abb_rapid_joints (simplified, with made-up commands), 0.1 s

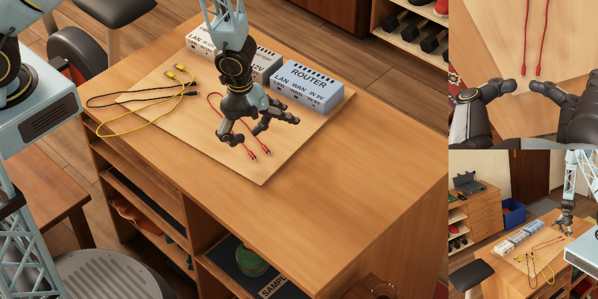R joints 26 51 -2 122 33 6 -46, 530 -241 86, 5 -1 -100, 97 -26 5, 21, tips 0 -24 158, 30 125 157, 0 21 160, -30 125 157. Torso joints 669. Camera -302 -1198 1380, 42 54 -72, 73 -68 -8
MoveAbsJ [26.1,50.7,-2.5,121.8,33.0,5.6,-45.5], v10, fine, tool0;
g_MoveTo 21.2;
Set_thumb [0.0,-23.7,157.8];
Set_index [30.3,124.6,157.0];
Set_middle [0.0,20.8,159.9];
Set_ring [-30.3,124.5,157.0];
Set_torso [668.9];

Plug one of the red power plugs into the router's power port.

MoveAbsJ [25.9,50.0,-2.7,122.0,31.9,6.0,-44.4], v200, fine, tool0;
g_MoveTo 21.1;
Set_thumb [0.0,-24.2,156.9];
Set_index [30.3,124.6,156.9];
Set_middle [0.0,21.1,160.1];
Set_ring [-30.3,124.6,156.9];
Set_torso [643.8];
